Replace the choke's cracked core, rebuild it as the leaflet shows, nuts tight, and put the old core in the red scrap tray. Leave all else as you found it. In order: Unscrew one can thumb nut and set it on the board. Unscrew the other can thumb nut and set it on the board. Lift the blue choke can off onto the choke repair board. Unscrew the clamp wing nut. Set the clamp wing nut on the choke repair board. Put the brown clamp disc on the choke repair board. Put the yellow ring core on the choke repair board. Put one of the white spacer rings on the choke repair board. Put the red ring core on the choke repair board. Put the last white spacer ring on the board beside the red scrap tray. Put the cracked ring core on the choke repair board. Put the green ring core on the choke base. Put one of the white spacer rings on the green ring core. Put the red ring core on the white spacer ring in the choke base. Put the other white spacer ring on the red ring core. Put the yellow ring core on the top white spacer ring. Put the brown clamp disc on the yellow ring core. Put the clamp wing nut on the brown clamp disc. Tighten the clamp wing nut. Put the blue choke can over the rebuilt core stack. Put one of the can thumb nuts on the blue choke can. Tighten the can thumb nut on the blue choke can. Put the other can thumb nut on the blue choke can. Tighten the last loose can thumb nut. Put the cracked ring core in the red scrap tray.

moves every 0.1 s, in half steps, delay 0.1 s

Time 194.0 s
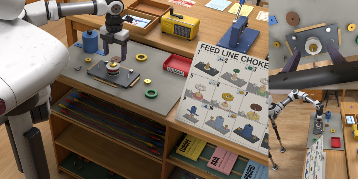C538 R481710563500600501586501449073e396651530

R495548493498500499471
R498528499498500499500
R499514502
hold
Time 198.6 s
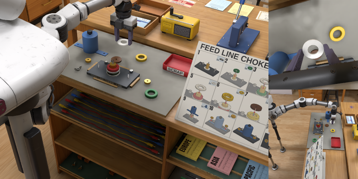C538 R491718606500600499586499450056e432663538

R502572504
R499550502502500501517
R499526502
R501512498
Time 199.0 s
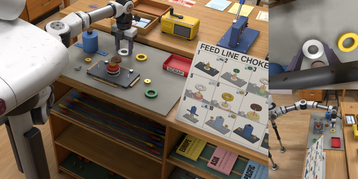C538 R491729606500600500586500450056e432668538

hold
hold
hold
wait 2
R500470500500500500494
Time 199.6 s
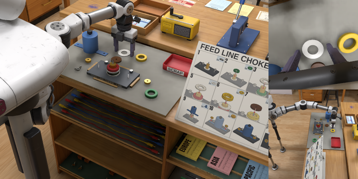C538 R491729606500600500586500450073e432669538

R500436500
R498406490
R494402476
R487414454
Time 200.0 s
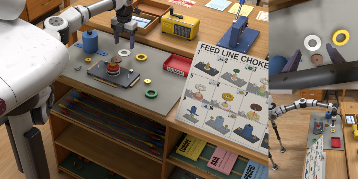C538 R491714604500600500586500450067e430660537

R482434432498500499500
R477462411
R473482397
R471496390
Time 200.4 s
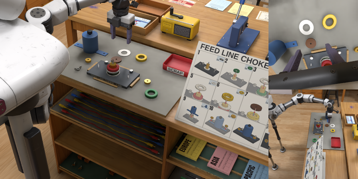C538 R486704588500600501586500450067e413653535

R474502390
R474516395
R476530408
R484548436
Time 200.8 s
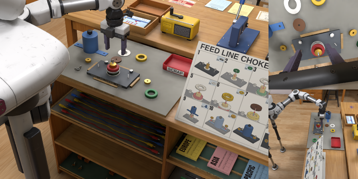C538 R481707567500600501586501450067e398650531

R492560464
R497562485
R500552494498500499471
R500532500
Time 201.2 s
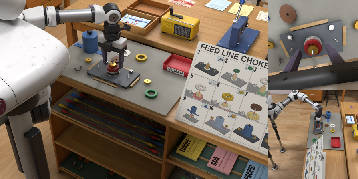C538 R480718562500600500586500450067e395655531

R500514500
R500504500
hold
hold
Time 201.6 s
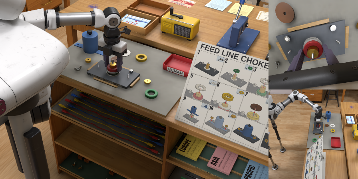C538 R480720562500600500586500450051e395656531

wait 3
R500474500
R502448501
R508430507
R517434514
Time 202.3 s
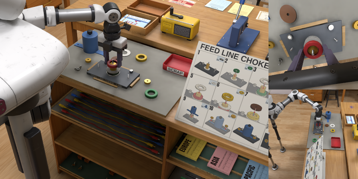C538 R480712563500600500586500450051e395652530

R541448533
R563466549
R577494561
R577518561
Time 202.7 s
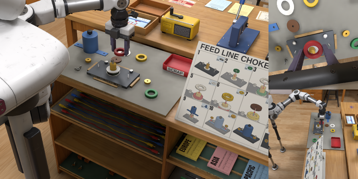C538 R491704572500600499586499450051e409650534

R563550549
R545574537
R526592522
R512592510
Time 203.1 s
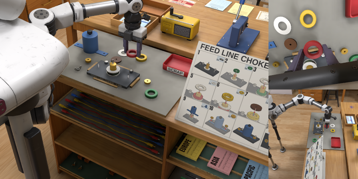C538 R501717580500600499586499450051e421658537

R503574503
R500550500502500501517
R498526499
R500512500
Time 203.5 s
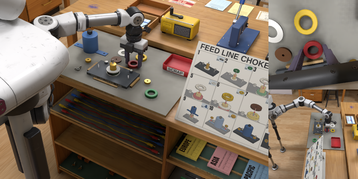C538 R502729580500600500586500450051e422663538

hold
hold
hold
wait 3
R500470500500500500505
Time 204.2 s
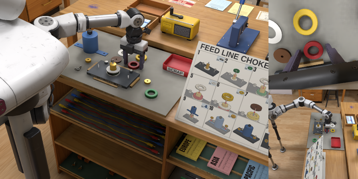C538 R502729580500600500586500450068e422663538

R498438499
R494408495
R485404487e481460491
R468414475
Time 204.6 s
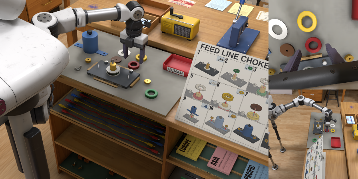C538 R501716579500600500586500450073e420656536

R453436462
R435464449498500499500
R425488440
R428516443
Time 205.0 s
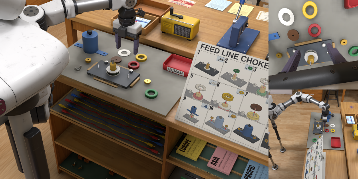C538 R491705571500600500586500450073e405651533

R443536453
R464556471
R482566487
R495564496
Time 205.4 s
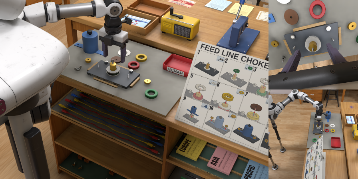C538 R480712563500600500586500450073e395654531

R501550498
R501530498
R500514500
hold
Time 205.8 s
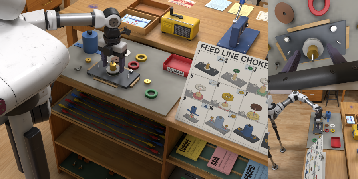C538 R480721562500600500586500450073e395657531

hold
R500500500500500500471
hold
hold
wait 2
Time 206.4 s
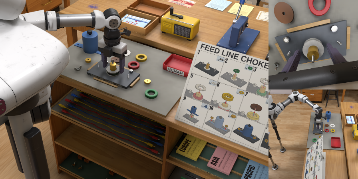C538 R480722562500600500586500450061e395657531

hold
hold
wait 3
R500472500
R500446500
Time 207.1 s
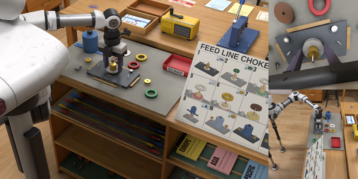C538 R480720562500600500586500450056e395657531

R507430501
R519434503
R550448506
R580462511
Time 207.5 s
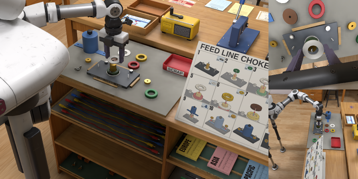C538 R484707563500600500586500450056e399650531

R604480514
R610494516
R613510516
R609524515
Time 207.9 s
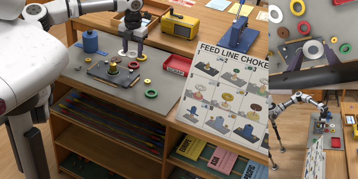C538 R506705566500600499586500450056e421651535

R590550512
R566574510
R539592507
R519592503
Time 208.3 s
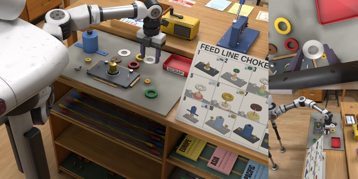C538 R521718568500600499586500450056e436658537

R504574501
R500550500500500500517
R500526500
R500512500
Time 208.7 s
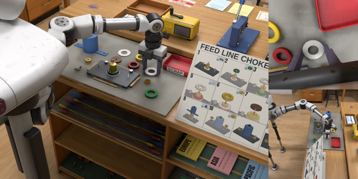C538 R521729569500600499586500450065e436664537

hold
hold
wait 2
R500468500500500500495
R497434500
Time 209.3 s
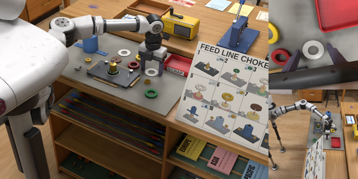C538 R521729569500600500586500450073e436663537

R490404499
R474400496
R450414494
R426434491
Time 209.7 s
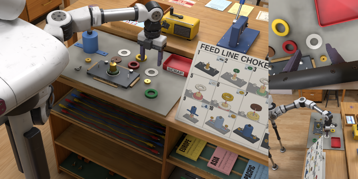C538 R518711568500600500586500450068e431653536

R403462487500500500500
R391484485
R386502485e386498485
R388512485e389506481
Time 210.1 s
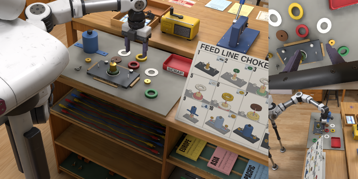C538 R498704565500600501586500449068e410649533

R405528487
R430544489
R463564494
R486574498
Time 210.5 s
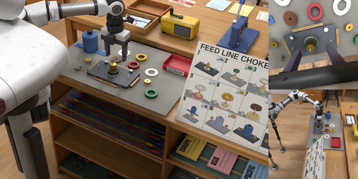C538 R481710563500600500586500450068e395653530

R498570499
R498556499500500500470
R500532500
R500514500
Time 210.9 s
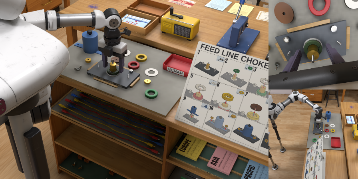C538 R480722562500600500586500449068e395657531

hold
hold
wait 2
R500474500
R500448500
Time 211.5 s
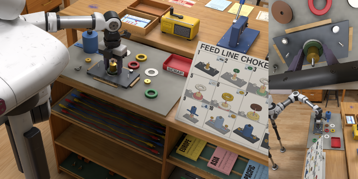C538 R480724562500600500586500450051e395657531

R500426500
R504426501
R524434497
R550448491
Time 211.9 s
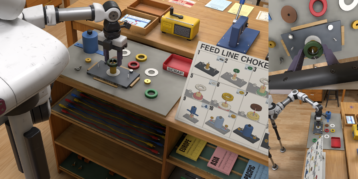C538 R481710563500600500586500450051e396651530

R580466484
R602480483
R612492481
R615498481
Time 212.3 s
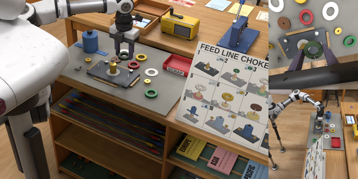C538 R498704560500600500586500450051e413648534

R613500479
R613502479
R611510479
R605524483
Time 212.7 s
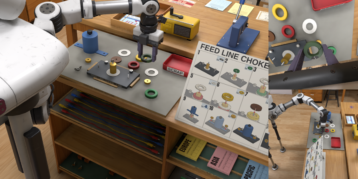C538 R521704556500600500586500450051e435649535

R587550485
R564574490
R536590495
R517590499
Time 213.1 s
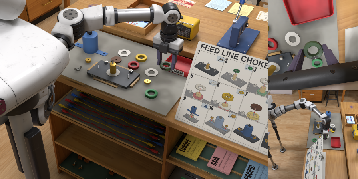C538 R537715553500600500586500450051e449657534

R504572498
R500548500500500500517
R499524502
R499512502
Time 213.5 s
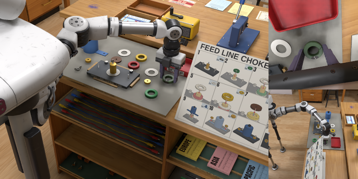C538 R538728553500600500586500450051e450662535

hold
hold
hold
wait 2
R500482497
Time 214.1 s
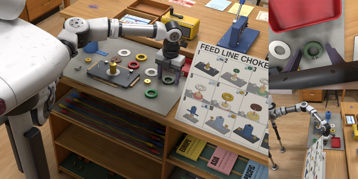C538 R538729553500600500586500450068e449662535

R495466493
R481462479
R467472461
R455484442
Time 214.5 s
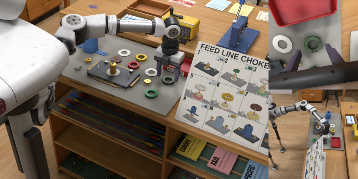C538 R535723549500600500586500450068e445658535

R446490432e437486509
R441496428
R443498432
R455500445
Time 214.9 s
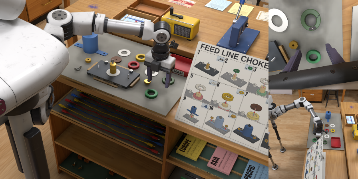C538 R523721535500600501586500450068e433655536

R469500460
R484502478
hold
hold
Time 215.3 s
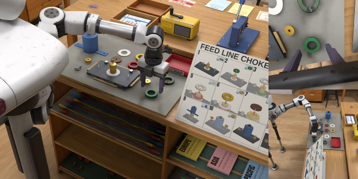C538 R519722530500600501586500450068e429654536

hold
R499516504
R499532507
R499538507
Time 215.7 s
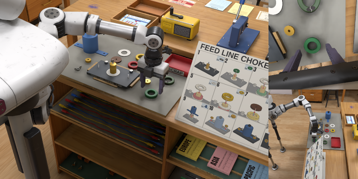C538 R519725530500600500586500450068e429655536

R500530503500500500471
R500518500
hold
R500502500
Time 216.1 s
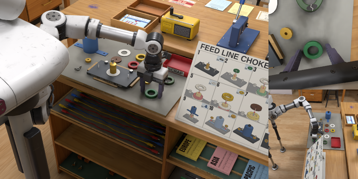C538 R519729531500600500586500450052e430657537

hold
hold
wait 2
R500470500
R499436502
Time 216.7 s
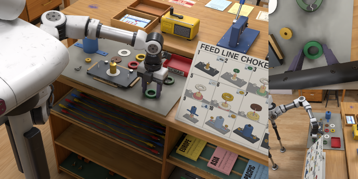C538 R519727531500600500586500450051e429657537

R493406508
R483400514
R465410528
R446430543
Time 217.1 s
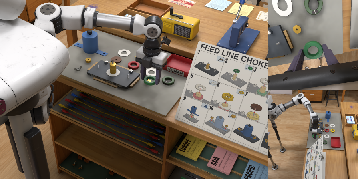C538 R516709534500600500586500450051e425648535

R429458560
R418480570
R412494574500500500500
R410500573e423516491
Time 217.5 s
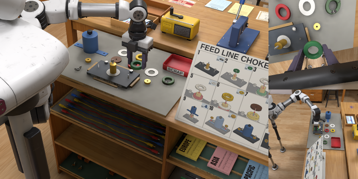C538 R500703547500600500586500450051e410646533

R411504571
R416510570
R432522557
R452534540
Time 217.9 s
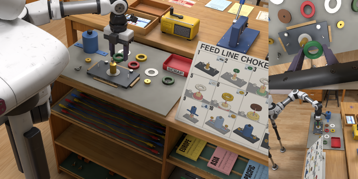C538 R483705560500600500586500450051e397650530

R474540520
R492538506
R500524500
hold
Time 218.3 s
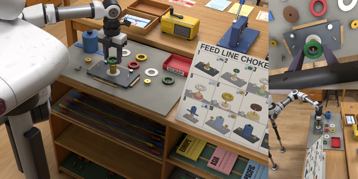C538 R480712563500600500586500450051e395653530

hold
hold
R500502500
R500504500
R500508500
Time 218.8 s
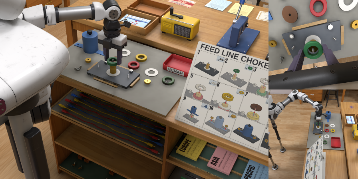C538 R480713563500600500586500450051e395654531

R500510500
R500510500
R500506500
hold
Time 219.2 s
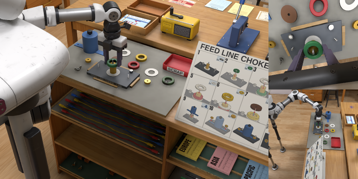C538 R480714563500600500586500450051e395654531

R500502500
hold
hold
hold
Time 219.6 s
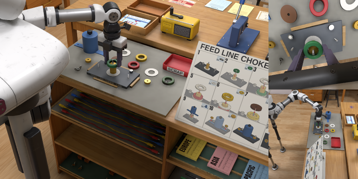C538 R480715563500600500586500450051e395655531

R500518500
R500538500
R501548498
R500538500500500500517
R500522500
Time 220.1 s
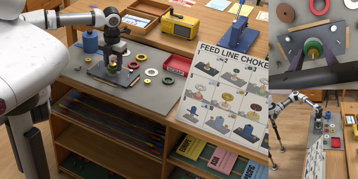C538 R480722563500600500586500450051e395658532

R500510500
hold
hold
hold
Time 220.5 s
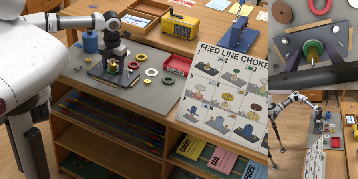C538 R480724563500600500586500450068e395659532

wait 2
R500474500
R502446501500500500505
R504426501
R510426501
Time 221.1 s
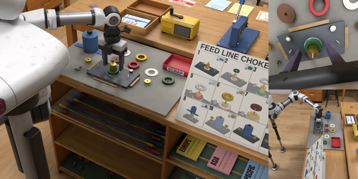C538 R480715563500600500586500450068e395655531

R531438503
R557452507
R583472511
R597486513
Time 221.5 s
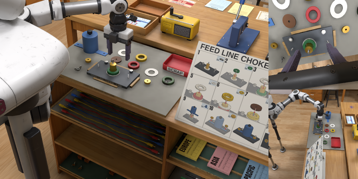C538 R491705564500600500586500450073e405650533

R606498512
R606506512
R596524512
R583542511
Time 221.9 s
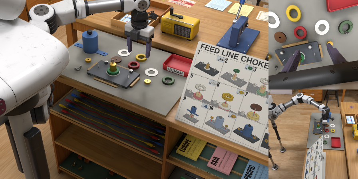C538 R511706567500600499586500450073e426652536

R563566510
R543580505
R521576503
R507558501
